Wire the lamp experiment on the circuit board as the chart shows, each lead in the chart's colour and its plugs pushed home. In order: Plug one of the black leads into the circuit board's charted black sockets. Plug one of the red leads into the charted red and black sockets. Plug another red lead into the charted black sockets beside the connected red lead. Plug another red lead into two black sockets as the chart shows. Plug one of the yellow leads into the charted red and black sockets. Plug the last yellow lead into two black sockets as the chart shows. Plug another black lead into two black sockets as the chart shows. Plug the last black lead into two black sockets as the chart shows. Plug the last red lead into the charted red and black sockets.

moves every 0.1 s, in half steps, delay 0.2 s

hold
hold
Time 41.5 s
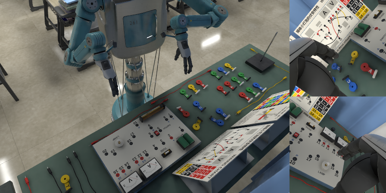C550 R459685422500600500543500410096t515488623i521606624m504606625e402685472 L549689465500600500457500590096t515512623i524395624m506394625e600652525

Li501500500
Li502500500m501500500
Lm502500500
Li502500500
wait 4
Rm500498500
Ri498500500m500481499
Ri496500500m500456485
Ri495500500m501444462
Ri496500500m502457456
Rm502480467
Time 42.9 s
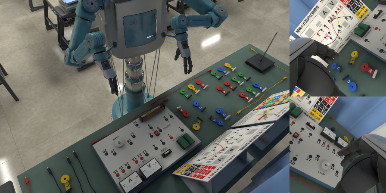C550 R459685422500600500543500410087t515488623i519605624m504575619e402685472 L549689465500600500457500590096t515512623i524395624m506394625e600652525

hold
Rm501498493
Rm500500495
R500506500 L500506500e495522504
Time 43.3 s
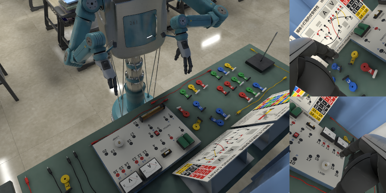C550 R459685422500600500543500410072t515488623i516605624m506544579e402685472 L549689465500600500457500590096t515512623i524395624m506394625e600652525

R500520500e493514496 L500520500e483564507
R500538500e486526494 L500538500e476596510
R500548500e486536496 L499550498e472606511
R499550498e487538498 L500552500e470602511
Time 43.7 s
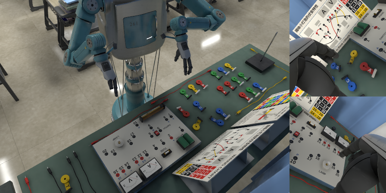C550 R459688422500600500543500410072t515488623i516605624m506544574e402686471 L549692465500600500457500590096t515512623i524395624m506394625e599658526

R500546500e488536495 L500546500e469596509
R501534502e490532488 L500534500e469588501
R500516500e493518483 L500518500e466570500
Re495504491 L500504500e475540501
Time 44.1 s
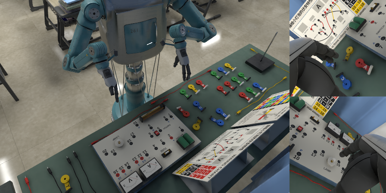C550 R459699422500600500543500410072t515488623i516605624m506544574e398694471 L549703465500600500457500590096t515512623i524395624m506394625e593680529

hold
hold
hold
R509504503500494500500t500501500i500495501 L503498497499508498500t500499500i500503501m500501500
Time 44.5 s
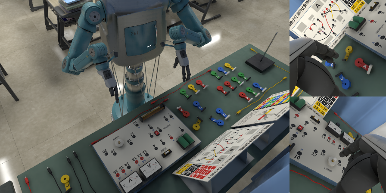C550 R459699422500600500543500410072t515488623i516605624m506544574e397697469 L549704465500600500457500590096t515512623i524395624m506394625e588690529

R519504509500484500500t500506501i500489501 L506492494499518496500t500494501i500510501m500507500
R539506517500470500500t500511501i500484501 L511482488498532492500t500489501i500515501m500512500
R555508523500458500500t500515501i500486500 L517476480496546489500t500485501i500512500m500512500
R567510528500448500500t500514500i500487500 L521472475496556487500t500487500i500510499m500512500
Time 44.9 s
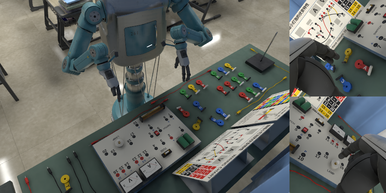C550 R462700423500600500550500414064t515491624i516597625m506544574e398697469 L550703464502600499466501594094t515509624i524401626m506398625e589689529

R575512531500444500500t500512500i500487500 L523470474495560485500t500488500i500511500m500512500
R577512533502442499500t500513500i500487500 L524468476493560485500t500487500i500512500m500512500
R576510531501442498500t500513500i500488500 L524470476493560485500t500487500i500513500m500512500
R576510531499440498500t500512500i500489500 L523470474495562485500t500489500i500512500m500512500
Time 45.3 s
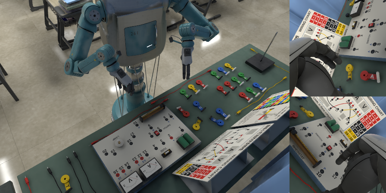C550 R477702430499600500580500439039t515508624i516580625m506544574e402697465 L555696458512599493508506600063t515493624i524416625m506413625e597681532

R577512533499440498500t500510500i500496500 L524470476495562485500t500490500i500511500m500512500
R577512533502442499500t500509500i500496500e559500475 L524468476496562487500t500491500i500505500m500510500
R575510531502442499500t500501499i500496499e566500478 L524470476496560487500t500498500i500503500m500505500
R575510531499442498500t501510498i501485497m500500498 L524472476493558485500t500497500i500501500m500503500
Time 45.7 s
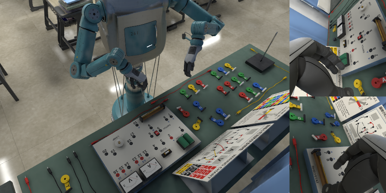C550 R493705437499600500598500480020t515521624i516569625m506544574e412696459 L560690453518597483552505585035t515479624i524431625m506428625e603672534

R575510531499442498500t500502500i500499500m500499500 L521474479494552487500i500502500
R570510531500446500500t500507499i500496499m500500499 L516480485497538490500t500493499i499504499m500504499
R563510527500452500500t499497501i499507502m500500501 L510488491498524494500t500499500i500501500m500501500
R545506518502466499500t499498501 L505496496499512496500t500499500i500499500
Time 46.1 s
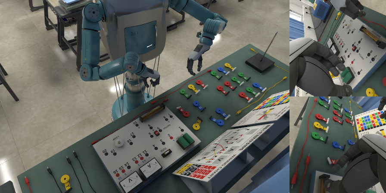C550 R510707444500600500597500524010t516528624i516562624m506543573e427695454 L565683447518594472582502558028t515475625i524433625m506432625e605666532

R526502511501480498500
R510502505499492498500
hold
R500500500500500500500
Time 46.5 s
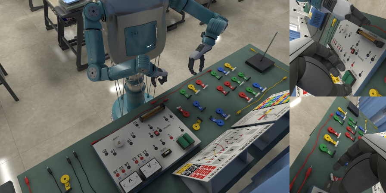C550 R518709447500600500589500545014t515526624i515567626m506544574e437692451 L566682446517594470586500551026t515474624i524433625m506433625e605665530

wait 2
B500497501
B501490502
B502483503
B503476503
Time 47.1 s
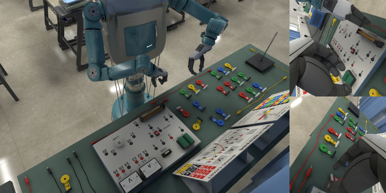C550 R518709447500600500589500545014t515526625i515567626m506544574e437692451 L566682446518594470586500551026t515474624i524433625m506433625e605665530

B504470504
B504464506
B505459507
B506454508
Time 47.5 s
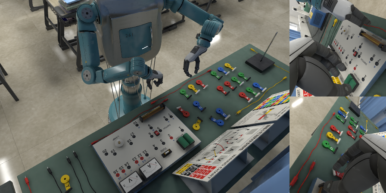C550 R511709442500600500589500546014t515526625i515567626m506544574e430692445 L558682442518594470585500552026t515474624i524433625m506433625e597665526

B507449509
B507444510
B507440510
B508437510
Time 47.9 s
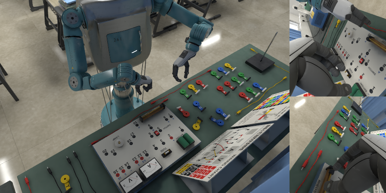C550 R496709432500600500588500548014t515526625i515567626m506544574e415692433 L543682432519594471584500554026t515474624i524433625m506433625e579665517

R500500500 B508435511
B508433511
B509432511
B509431512
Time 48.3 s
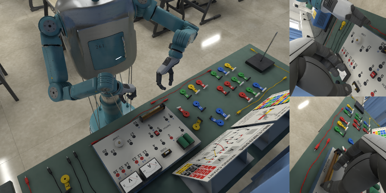C550 R475709417500600500586500551014t515526625i515567626m506544574e394692415 L522682419520594471582500557026t515474624i524433625m506433625e556665505

B509431512
L500500500 B508432512
B508433511
B508435511
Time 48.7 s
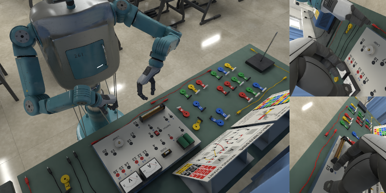C550 R453709399500600500584500554014t515526625i515567626m506544574e373692395 L500682403521594472580500560026t515474624i524433625m506433625e531665491

B508438510
B508441510
B507445509
B506450508
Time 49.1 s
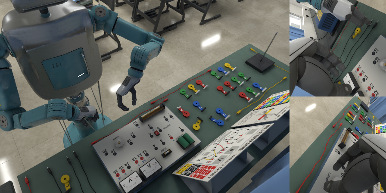C550 R433709382500600500582500557014t515526625i515567626m506544574e353692375 L480682388522594473578500563026t515474624i524433625m506433625e508665477

B505455508
B505460507
B504466506
B503472505
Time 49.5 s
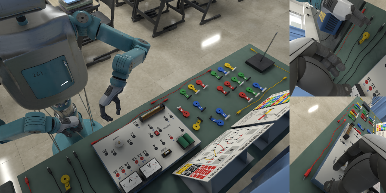C550 R418709369500600500581500559014t515526625i515567626m506544574e338692359 L465682376522594474576500565026t515474624i524433625m506433625e490665465

B503478504
B502484502
B501491501
hold
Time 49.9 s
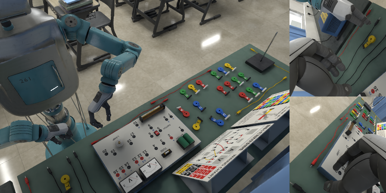C550 R409709361500600500580500561014t515526625i515567626m506544574e330692350 L456682368523594474575500566026t515474624i524433625m506433625e480665458

hold
hold
hold
hold
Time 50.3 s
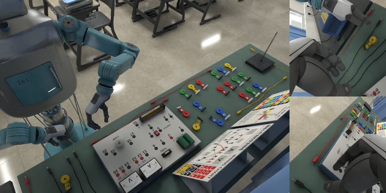C550 R408709359500600500580500561014t515526625i515567626m506544574e328692348 L455682367523594474575500566026t515474624i524433625m506433625e478665457

hold
hold
R502516501t500503499i500498499
R504536505t501508499i501494499m500500499
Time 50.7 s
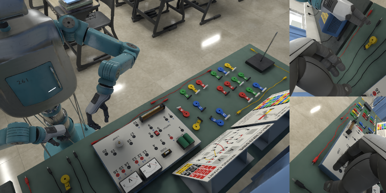C550 R408709359500600500580500561014t515526625i515567626m506544574e328692348 L455682367523594474575500566026t515474624i524433625m506433625e478665457

R507566508t500504499i500498499m500500501
R510594512t501507499i501494499m500500499
R510610514500498500500t501510497i501490497m500500497
R508612512t501510497i501489497
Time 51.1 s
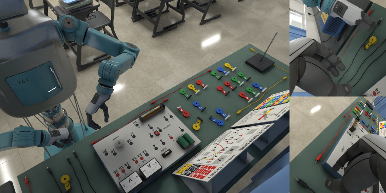C550 R409719361500600500579500561007t515531624i516563625m506543574e327695351 L455682367523594474575500566026t515474624i524433625m506433625e478665457

R507600508t499495501i498505501m500500501
R504584505i498509503
R501558504
R500534500m500500501
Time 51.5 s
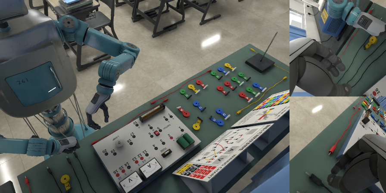C550 R411742363499600500579500561000t516536622i516558623m506543572e325700357 L455682367523594474575500566026t515474624i524433625m506433625e478665457

R499514498
R500504500i500501500
hold
hold
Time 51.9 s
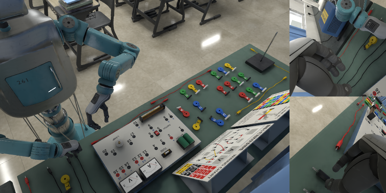C550 R411749363500600500579500561009t515529624i515563625m506544574e325702359 L455682367523594474575500566026t515474624i524433625m506433625e478665457

R494506508
R490512514
R488516514
R490516514
R492516509
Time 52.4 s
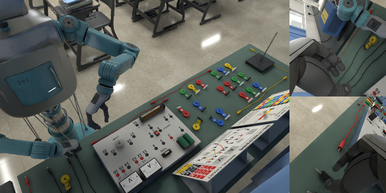C550 R410750364500600500579500561009t515529624i515564625m506544574e324703360 L455682367523594474575500566026t515474624i524433625m506433625e478665457

R499512502
R500508500
R501504502
R500502500
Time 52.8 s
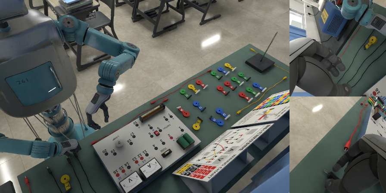C550 R408753366500600500579500561009t515529624i515564625m506544574e322704362 L455682367523594474575500566026t515474624i524433625m506433625e478665457

hold
hold
R500502500t500502500i500497500
R500504500t500504500i500495500
R500508500
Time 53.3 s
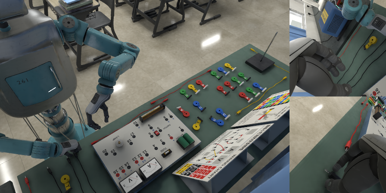C550 R409754366500600500579500561009t515529624i515564625m506544574e322704362 L455682367523594474575500566026t515474624i524433625m506433625e478665457

R500510500t500504500i501495500
R498512499t500503500i501495500
R495514497t500503500i501495500
Rt500501500i500497499
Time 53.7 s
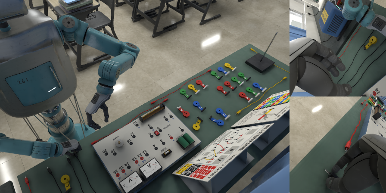C550 R409754367500600500579499561004t515533624i516560626m506544574e322704362 L455682367523594474575500566026t515474624i524433625m506433625e478665457

Rt501504499i501495498m500500497
hold
Rt501506498i501493498m500500497
Rm500500497
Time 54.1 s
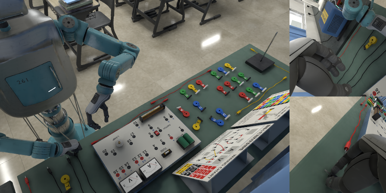C550 R409754367501600501579499561002t515534624i516558626m506544574e322704362 L455682367523594474575500566026t515474624i524433625m506433625e478665457

Rt500505499m500500497
L499500498t500499500
R495508497m500500497 L495506491504500505500i500501500
R495502497 L488516481507498510500
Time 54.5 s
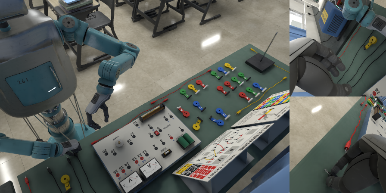C550 R409754367501600501579499561002t515534624i516558626m506544570e322704362 L455682367523594474575500566026t515474624i524433625m506433625e478665457

R498486494495498497500 L474530462512498519500
R503470491491496490500 L463540447519498528500
R513456481481492481500 L455552434523496535500
R520450471472488471500 L450558427524494539500t500501500
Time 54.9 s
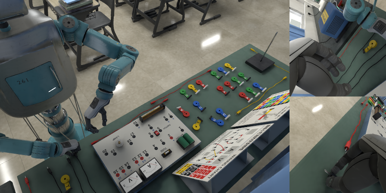C550 R409753366501600499579500562002t515534624i516557625m507544567e322704362 L452686363515597479574503567024t515473624i524433625m506433625e476666451

R526448463464484463500 L452558433524496537500
R529448458459482456500 L457550442522496531500
R530448455459480454500 L471536459515496521500
R530450455459480454500e475496493 L482522474508498512500
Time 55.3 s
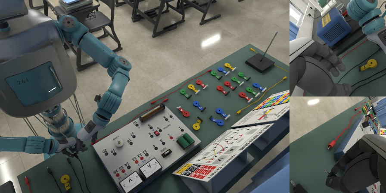C550 R414743360522596481573497569002t515534624i516557625m507544567e318702359 L440698349488599498571510570025t515473624i524433625m506433625e467671433

R529452458460482458500 L492510488
R526458463463484461500
R520470471472488471500
R513482481484492482500
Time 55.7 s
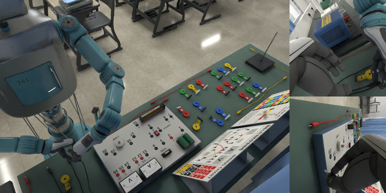C550 R422731349555573460561497579002t515534624i516557625m507544567e312701357 L435703343477597506568512572025t515474624i524433625m506433625e461671425

R505492490493496492500
hold
R500500500
hold
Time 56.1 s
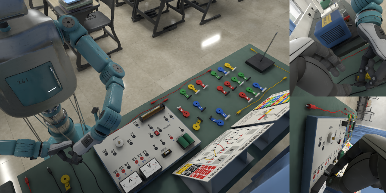C550 R425725344568558455555500584002t515534624i516557625m507544567e311700354 L435703343477597505568512572025t515474624i524433625m506433625e461671425

hold
hold
Rt502506498
hold
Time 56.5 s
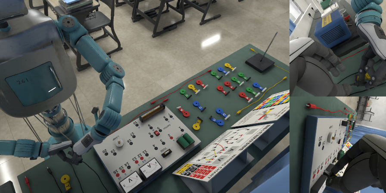C550 R425725344568558455555500584002t515534624i516557625m507544567e311700354 L435703343477597505568512572025t515474624i524433625m506433625e461671426

hold
hold
hold
L498512499499498502500
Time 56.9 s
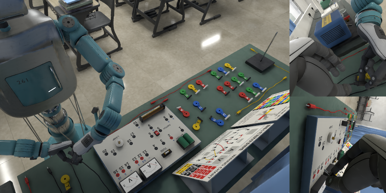C550 R425725344568558455555500584002t516534624i516557625m507544567e311700354 L435703343477597505568512572025t515474624i524433625m506433625e461671426

L493526498497496505500
L486544496495496506500
L481556493495496506500
Rt500506499i501495499 L480560496497496505500
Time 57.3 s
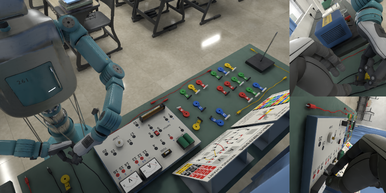C550 R425725344568558455555500584002t516534624i516557625m507544567e311700354 L435706343476597504567514573025t515474624i524433625m506433625e460673426

L484554496497496503500
L491538499
L496522499
hold
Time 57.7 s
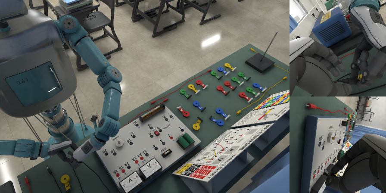C550 R425725344568558455555500584002t516534624i516557626m506544567e311700354 L431718341472596500564518574025t515474624i524433625m506433625e456679428

hold
hold
L500500500
hold
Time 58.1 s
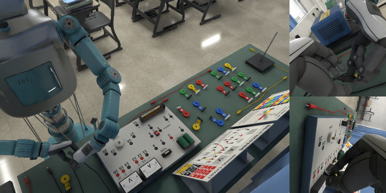C550 R425725344568558455555500584002t516534625i516557626m506544567e311700354 L430721341472596500564519574025t515474624i524433625m506433625e456681428

hold
L498502501t500498500i500502500m500502500
L497504503t500495500i500505500m500505500
L495504504
L497504503t500496500i500505500m500505500
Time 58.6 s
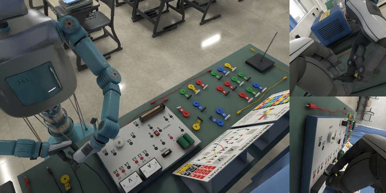C550 R425725344568558455555500584002t516534625i516557626m506544567e311700354 L430721341472596500564519574025t515473624i524434625m506433625e455681428

Lt500496500i500505500m500505500
Lt500496500i500505500m500505500
Lt500496500i500506500m500505500
Lt500496500i500505500m500505500
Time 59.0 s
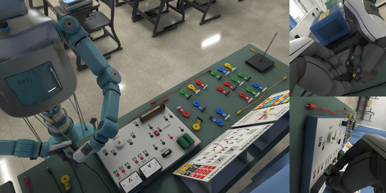C550 R425725345568558455555500584001t516534625i516557626m506544567e311700354 L429722342472596500564519574014t516468624i524439626m506439625e455681429

Lt500501500i500505500m500505500
Lt500498499i500501499m500501499
Lt500493498i499502499m500502498
Lt501488497i499503499m500503498
